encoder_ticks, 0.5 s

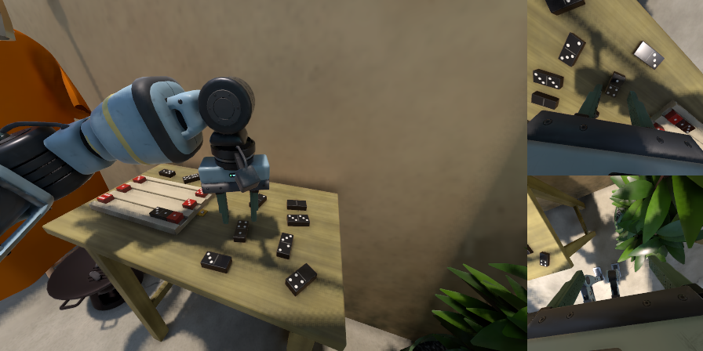R joints 161 43 -73 106 -61 115 -108, 484 -209 175, 0 0 -100, 0 -100 0, 110. L joints 147 41 -79 107 103 -105 98, 541 180 52, 0 0 -100, -48 88 0, 44. Torso joints 77. Base. Camera 313 35 297, 80 33 -50, 38 -92 0
3877,2541,1214,3256,1353,3361,822,110,3717,2509,1152,3268,3221,859,3159,44,77,0,0,2048

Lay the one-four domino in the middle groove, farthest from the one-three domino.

3876,2541,1214,3256,1353,3361,822,110,3698,2509,1160,3272,3207,857,3039,44,76,0,0,2048
